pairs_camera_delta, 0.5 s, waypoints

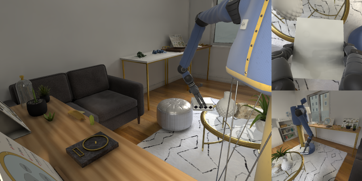R 603 101 1710, 54 81 23, -12 35 -93, 136, tips 0 -73 178, 15 83 179, -15 90 176. Base. Camera 1306, -5 -94 -33

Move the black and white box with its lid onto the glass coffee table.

position x=+184 y=+60 z=+5 rotation rx=-0.1 ry=+0.0 rz=+0.0 grip=-15 thumb thumb_x=+0 thumb_y=+31 thumb_z=+1 index index_x=+0 index_y=-31 index_z=+5 middle middle_x=+0 middle_y=-9 middle_z=+3
